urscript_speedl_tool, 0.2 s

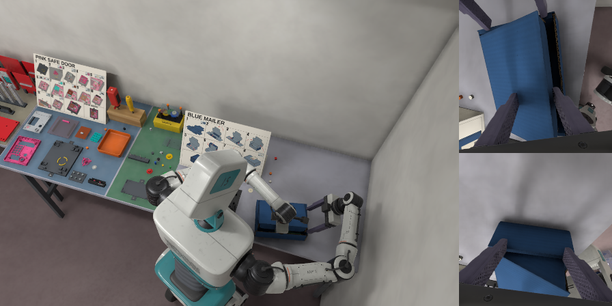R 393 1618 679, -50 86 4, -9 0 -100, 100. L 246 1588 661, 3 96 28, -8 28 -96, 60. Base. Camera 1696, 2 84 54, 100 -2 0

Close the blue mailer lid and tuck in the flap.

speedl(in_tool([0.000, 0.000, 0.000, 0.00, 0.00, 0.00]), a=5) # right
rq_move(56) # right
speedl(in_tool([0.002, 0.077, 0.011, -0.22, 0.00, 0.00]), a=5) # left
rq_move(136) # left
set_base([0.000, 0.000, 0.00])
